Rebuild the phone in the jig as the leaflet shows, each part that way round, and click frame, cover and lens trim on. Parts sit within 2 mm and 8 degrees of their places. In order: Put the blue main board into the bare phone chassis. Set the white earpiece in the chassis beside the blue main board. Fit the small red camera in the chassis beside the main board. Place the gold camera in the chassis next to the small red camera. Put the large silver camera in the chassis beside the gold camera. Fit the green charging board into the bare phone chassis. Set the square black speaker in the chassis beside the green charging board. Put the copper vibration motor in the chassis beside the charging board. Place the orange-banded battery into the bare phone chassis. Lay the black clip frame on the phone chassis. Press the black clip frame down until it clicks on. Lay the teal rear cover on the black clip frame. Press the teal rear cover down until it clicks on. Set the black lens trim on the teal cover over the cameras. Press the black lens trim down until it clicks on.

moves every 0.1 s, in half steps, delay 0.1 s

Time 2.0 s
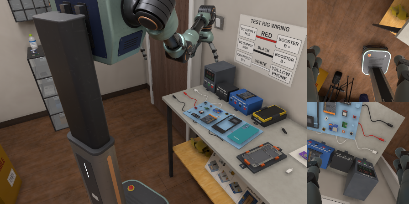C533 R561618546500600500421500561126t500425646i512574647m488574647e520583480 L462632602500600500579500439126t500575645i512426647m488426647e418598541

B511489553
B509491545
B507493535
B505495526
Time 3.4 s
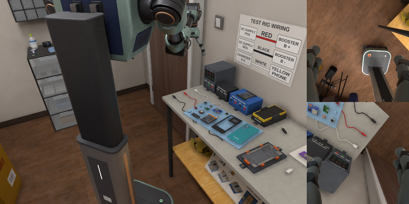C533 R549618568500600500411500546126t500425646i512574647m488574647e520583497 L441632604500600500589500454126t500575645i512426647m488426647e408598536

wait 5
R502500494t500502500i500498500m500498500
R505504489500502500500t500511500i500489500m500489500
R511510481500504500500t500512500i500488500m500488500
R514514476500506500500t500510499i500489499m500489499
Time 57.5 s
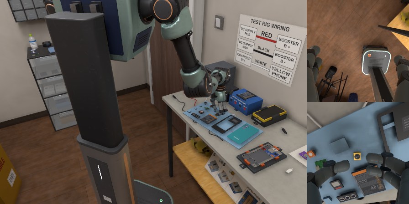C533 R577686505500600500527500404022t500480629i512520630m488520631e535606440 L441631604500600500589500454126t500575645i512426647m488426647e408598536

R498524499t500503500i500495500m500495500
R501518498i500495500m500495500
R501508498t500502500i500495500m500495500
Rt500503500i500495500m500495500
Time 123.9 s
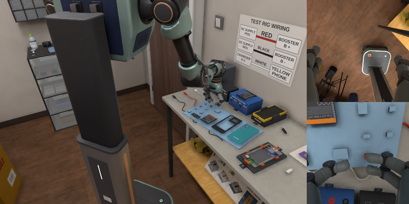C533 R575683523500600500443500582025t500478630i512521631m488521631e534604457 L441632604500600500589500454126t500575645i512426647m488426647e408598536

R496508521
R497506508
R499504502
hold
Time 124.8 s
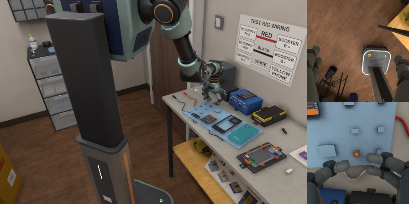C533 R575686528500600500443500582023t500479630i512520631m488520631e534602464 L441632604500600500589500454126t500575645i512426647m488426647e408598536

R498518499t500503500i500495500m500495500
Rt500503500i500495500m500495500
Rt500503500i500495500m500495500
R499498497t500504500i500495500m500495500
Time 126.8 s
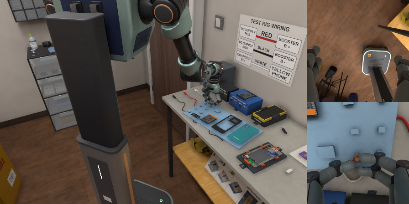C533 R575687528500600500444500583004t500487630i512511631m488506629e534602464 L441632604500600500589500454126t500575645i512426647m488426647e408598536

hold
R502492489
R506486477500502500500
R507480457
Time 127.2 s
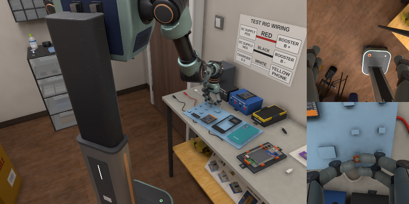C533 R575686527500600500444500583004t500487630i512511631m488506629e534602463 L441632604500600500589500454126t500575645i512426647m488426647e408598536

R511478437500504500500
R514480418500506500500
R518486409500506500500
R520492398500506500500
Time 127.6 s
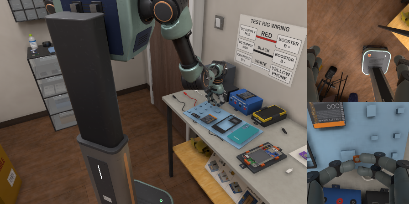C533 R577682516500600500446500584004t500487630i512511631m488506629e535605450 L441632604500600500589500454126t500575645i512426647m488426647e408598536

R522498392502508501500
R522500387502508501500
R521498389499506502500
R521498389499506502500t500503499i500494497
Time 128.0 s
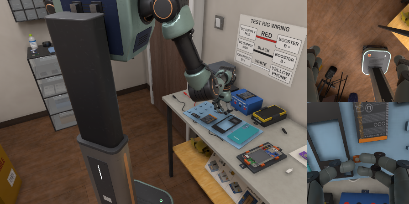C533 R581682494500600501450500587004t500487630i512511631m488506629e539604428 L441632604500600500589500454126t500575645i512426647m488426647e408598536

R521498389500508500500
R521498389500508500500
R520498391500506500500
R520500391500506500500
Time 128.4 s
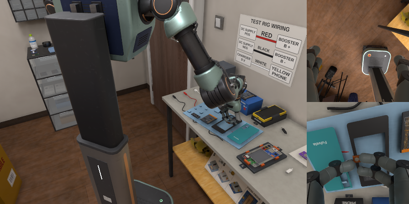C533 R586682471500600500455500589004t500487630i512510631m488506629e546595408 L441631604500600500589500454126t500575645i512426647m488426647e408598536

R522500387500508500500
R521498389500508500500
R520498391500508500500
R521500389500506500500
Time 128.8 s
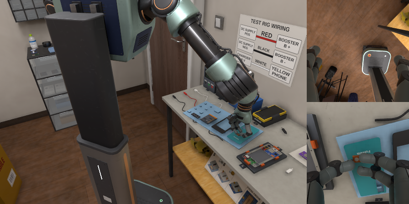C533 R590682448500600500460500591004t500487630i512510631m488506629e554579392 L441631604500600500589500454126t500575645i512426647m488426647e408598536

R521502389500506500500
R518506397500506500500
R517510406500508500500
R513514420
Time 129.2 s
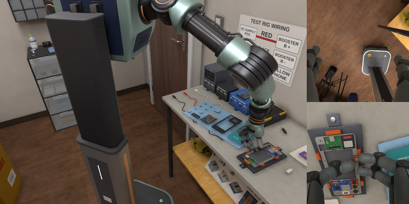C533 R594683426500600500464500593004t500487630i512510631m488506629e559565386 L441631604500600500589500454126t500575645i512426647m488426647e408597536

R510514439500504500500
R506516458
R502514475
R499512490
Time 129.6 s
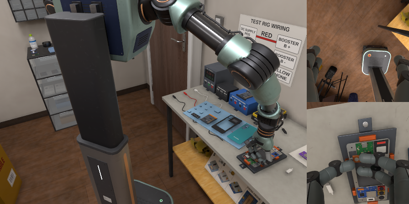C533 R597686413500600500467500594004t500487630i512510631m488506629e558564384 L441631604500600500589500454126t500575645i512426647m488426647e408597536

R498506496
R498502499
hold
hold
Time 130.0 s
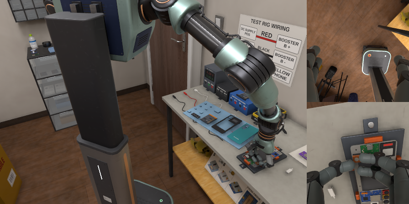C533 R597688411500600500467500594004t500487630i512510631m488506629e557567384 L441631604500600500589500454126t500575645i512426647m488426647e408597536

hold
R497498501
R497500501
R497502501
R498502499
hold
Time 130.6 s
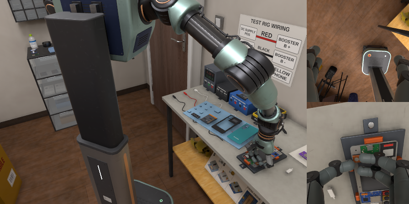C533 R597689411500600500467500594004t500487630i512510631m488506629e556567384 L441631604500600500589500454126t500575645i512426647m488426647e408597536

R498502499
Ri500495497
Rt500502499
hold
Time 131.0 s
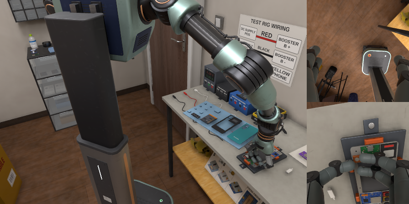C533 R597689411500600500467500594004t500487630i512510632m488506629e556568384 L441631604500600500589500454126t500575645i512426647m488426647e408597536

Rt500503499
Ri500494496
R500498500
hold
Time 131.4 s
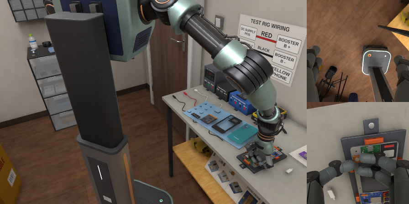C533 R597689411500600500467500594004t500487630i512510631m488506629e556568384 L441631604500600500589500454126t500575645i512426647m488426647e408597536

hold
R502500501
hold
hold
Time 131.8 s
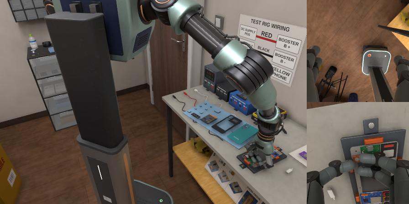C533 R597689411500600500467500594004t500487630i512510631m488506629e556568384 L441631604500600500589500454126t500575645i512426647m488426647e408597536

hold
hold
R500498500
hold
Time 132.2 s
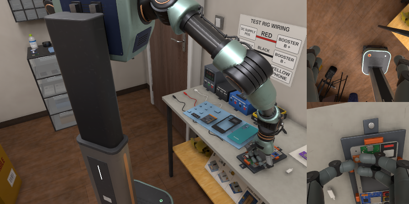C533 R597689411500600500467500594004t500487630i512510631m488506629e556568385 L441631604500600500589500454126t500575645i512426647m488426647e408597536

R500500500
hold
hold
Rt500502499i500497498
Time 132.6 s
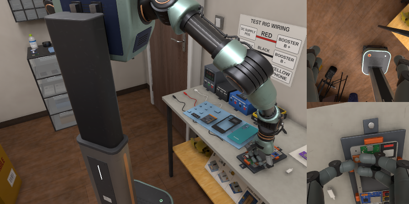C533 R597689411500600500467500594004t500487630i512510631m488506629e556568384 L441631604500600500589500454126t500575645i512426647m488426647e408597536

Rt500501500i500499500
Rt500498500i500502500m500502500
Rt500497500i500503500m500503500
Rt500495500i500504500m500505500
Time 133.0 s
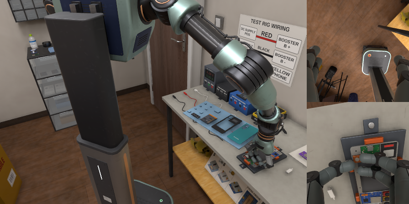C533 R597689411500600500467500594005t500487630i512511631m488506629e556568384 L441631604500600500589500454126t500575645i512426647m488426647e408597536

R500500500t500495501i500504500
Rt500495501
hold
Rt500496502
hold
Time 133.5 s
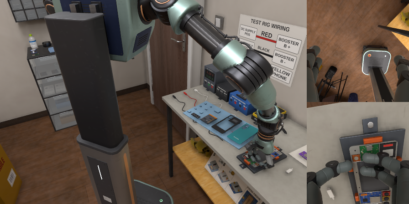C533 R597689412500600500467500594013t500483629i512515631m488511629e556568385 L441631604500600500589500454126t500575645i512426647m488426647e408597536

R498498499t500496503
R498494499
R499488497
R501482498
R498480499t500502500m500503501
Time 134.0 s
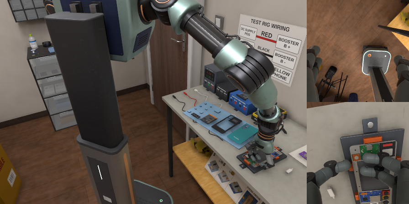C533 R597688412500600500467500594017t500479631i512516631m488511629e557567384 L441631604500600500589500454126t500575645i512426647m488426647e408597536

R497480501t500504499
R496484499m500503501
Rt500503499
Rt500502499
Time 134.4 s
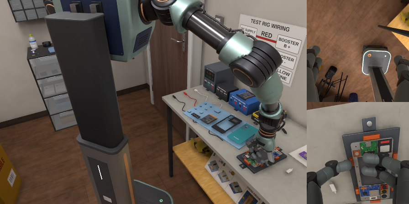C533 R598685412500600500467500594015t500482631i512516631m488513630e560562384 L441631604500600500589500454126t500575645i512426647m488426647e408597536

Ri500499499m500501500
hold
R495496504t500492500i500508500m500509501
R492490512t500484500i500517500m500517500
R487486527500498500500t500483503i500518503m500518503
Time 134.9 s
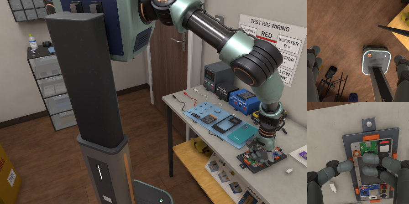C533 R597684412500600500467500594017t500482630i512516630m488516631e560561384 L441631604500600500589500454126t500575645i512426647m488426647e408597536

R480484544500496500500
R472486560500494500500
R465492573500492500500
R459496586500492500500t500499500
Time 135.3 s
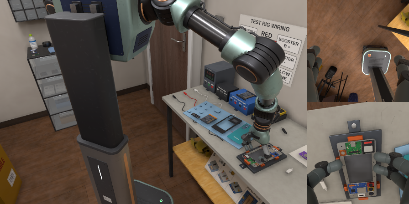C533 R594682420500600500465500594051t500465633i512534633m488533633e561560385 L441631604500600500589500454126t500575645i512426647m488426647e408597536

R458498592500492500500
R456496598500490500500
R456498598500490500500
R455498600501490498500
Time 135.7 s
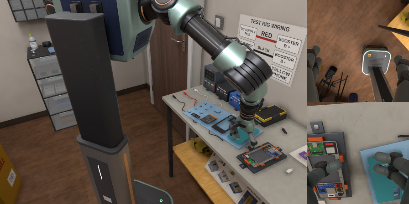C533 R586682439500600500459500591052t500465633i512534633m488534634e555572387 L441631604500600500589500454126t500575645i512426647m488426647e408597536

R456498598501490498500
R456498598500490500500
R456498598500490500500
R456498598500492500500
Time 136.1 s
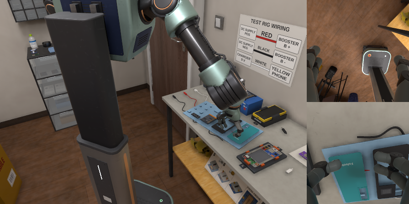C533 R578682459500600500452500588052t500465633i512534633m488534634e545588395 L441631604500600500589500454126t500575645i512426647m488426647e408598536

R458498595500492500500
R457498594500490500500
R459500586500490500500
R464502575500492500500
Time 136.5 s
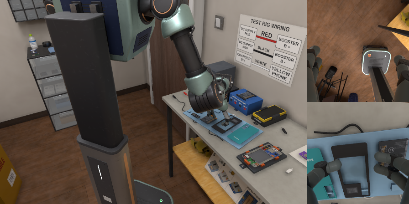C533 R570682480500600500447500585052t500465633i512534633m488534634e534602411 L441631604500600500589500454126t500575645i512426647m488426647e408598536

R472506563
R480508544500496500500
R487508527
R492506512
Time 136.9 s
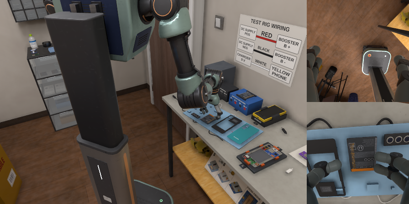C533 R564683493500600499443500582052t500465633i512534633m488534634e527608425 L441632604500600500589500454126t500575645i512426647m488426647e408598536

R498504503
hold
hold
hold
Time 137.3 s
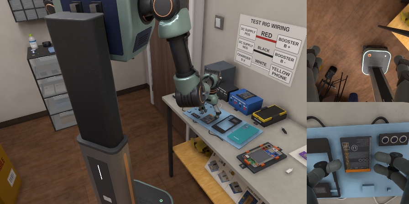C533 R563684495500600500443500582052t500465633i512534633m488534634e526608427 L441631604500600500589500454126t500575645i512426647m488426647e408598536

R499510497
R499520497
R498522499
R500518500
R501512498
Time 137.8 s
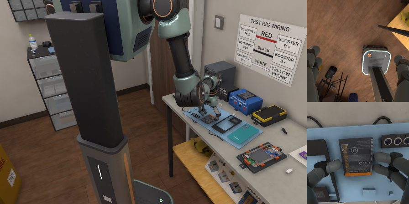C533 R563688495500600500443500582052t500465633i512534633m488534634e525609428 L441632604500600500589500454126t500575645i512426647m488426647e408598536

R499506497
hold
hold
hold
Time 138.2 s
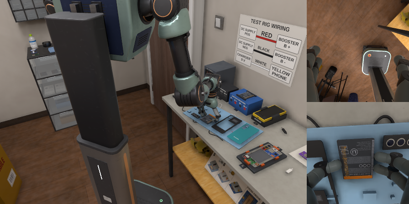C533 R563689495500600500443500582052t500464633i512534633m488534634e525609429 L441631604500600500589500454126t500575645i512426647m488426647e408598536

Rt500501499i500495497m500495497
hold
Ri500495498
Ri500501500m500502500
Rt500503500i500501500m500501500
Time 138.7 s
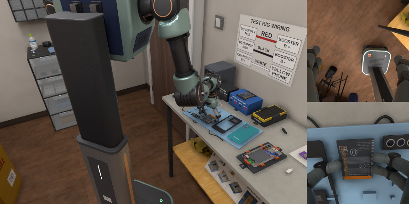C533 R563690495500600500443500582049t500464632i512530631m488530631e525609429 L441632604500600500589500454126t500575645i512426647m488426647e408598536

Rt500506498i500497499m500497499
Rt500506497
hold
Rt500505498i500495499m500495499
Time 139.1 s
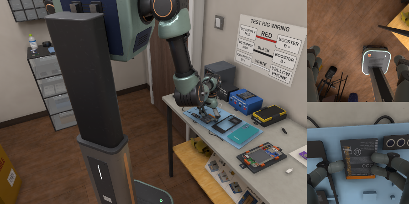C533 R563690495500600500443500582041t500470630i512528630m488529630e525609429 L441631604500600500589500454126t500575645i512426647m488426647e408598536

Rt500505500i500495500m500495500
hold
Rt500503501i500496501m500496501
Ri500496501m500496501
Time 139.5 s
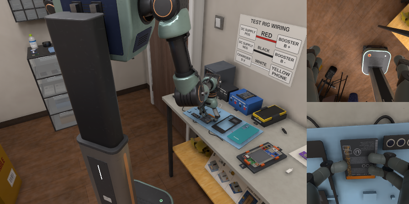C533 R563690495500600500443500582031t500475629i512524630m488524630e525609429 L441632604500600500589500454126t500575645i512426647m488426647e408598536

Rt500502500i500495500m500495500
Rt500503500i500495500m500495500
Rt500504500i500495500m500495500
Rt500504500i500495500m500495500
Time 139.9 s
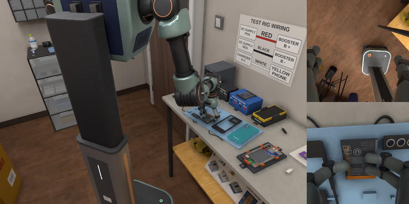C533 R563690495500600500443500582023t500478630i512518631m488518631e525609429 L441632604500600500589500454126t500575645i512426647m488426647e408598536

R498492499t500504500i500495500m500495500
R498484499t500504500i500495500m500495500
R499482497t500504500i500495500m500495500
R499486497t500504500i500495500m500495500
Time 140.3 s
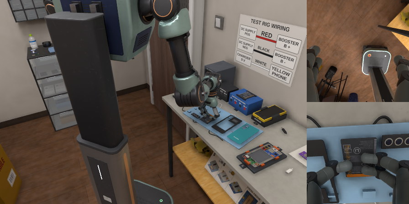C533 R563688495500600500443500582012t500483630i512512631m488512631e525609428 L441632604500600500589500454126t500575645i512426647m488426647e408598536

R498490499t500504500i500495500m500495500
Rt500505500i500495500m500495500
R498496499t500505500i500495500m500495500
Rt500505500
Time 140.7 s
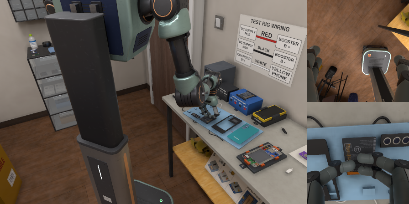C533 R563686495500600500443500582001t500488630i512506631m488507631e525609428 L441632604500600500589500454126t500575645i512426647m488426647e408598536

Rt500505500
Rt500500499
Rt500500498i500499499m500499499
R500496500t500495500i500505501m500505501
R498492503t500484503i500519503m500519503
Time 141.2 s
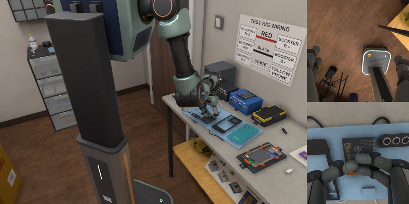C533 R563686495500600500443500582000t500491629i512504630m488504630e525609428 L441631604500600500589500454126t500575645i512426647m488426647e408598536

R497490505t500475504i500527503m500528503
Rt500479503i500522502m500524502
R497496501t500487500i500515500
Rt500495500
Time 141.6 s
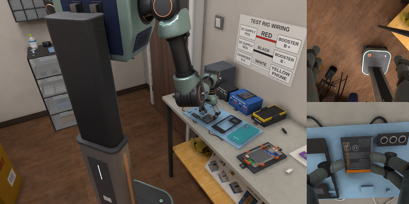C533 R563685496500600500443500582045t500468633i512529634m488530634e525609428 L441632604500600500589500454126t500575645i512426647m488426647e408598536

hold
hold
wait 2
R498508499
R498518499
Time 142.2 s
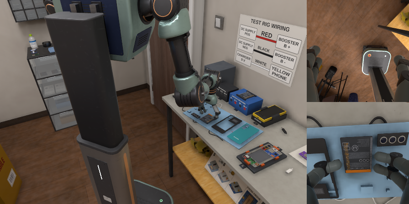C533 R563685496500600500443500582052t500465633i512534634m488534634e525609428 L441632604500600500589500454126t500575645i512426647m488426647e408598536

R499522497
R499518497
R499512497
R498506499
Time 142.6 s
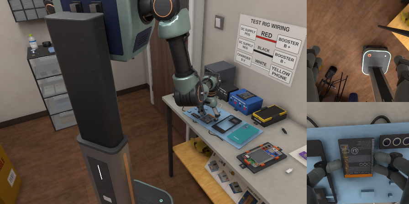C533 R563689496500600500443500582052t500465633i512534634m488534634e525609429 L441632604500600500589500454126t500575645i512426647m488426647e408598536

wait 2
Rt500501499i500495497m500496497
hold
Rm500501500
Rt500503499i500501501m500501501
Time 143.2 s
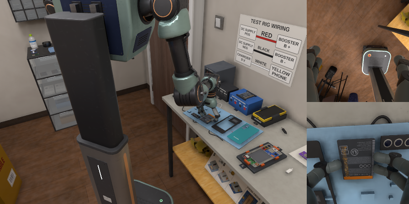C533 R562690496500600500443500582050t500464632i512531631m488531632e524609430 L441632604500600500589500454126t500575645i512426647m488426647e408598536

R499500497t500505499i500499501m500500501
Ri500499500m500498499
Rt500504499i500498499m500497499
hold
Ri500497499
Rt500504499
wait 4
R498498499
R498494499
R499486497
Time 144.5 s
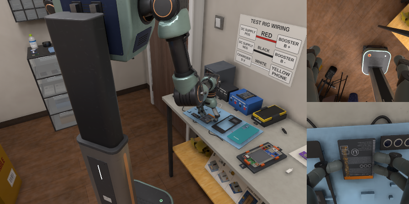C533 R562690496500600500443500582049t500466632i512532632m488532632e524609430 L441632604500600500589500454126t500575645i512426647m488426647e408598536

R501480498
R501480498
hold
hold
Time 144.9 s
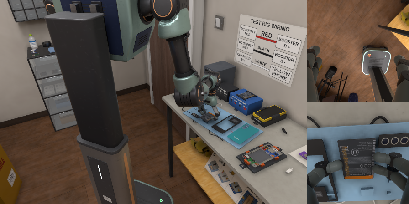C533 R563687496500600500443500582049t500466632i512532632m488532632e525609429 L441631604500600500589500454126t500575645i512426647m488426647e408598536

R498498499
hold
R502494494
R507490486501502498500
R514484471
R523478455502504501500
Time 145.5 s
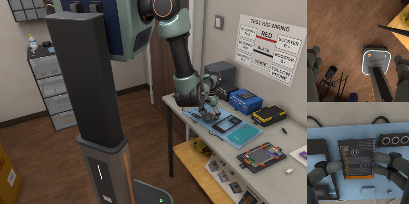C533 R563686495500600500443500582049t500466632i512532632m488532632e525608427 L441632604500600500589500454126t500575645i512426647m488426647e408598536

R536478435500504500500
R545484422500506500500
R550490411500506500500
R552496405500506500500
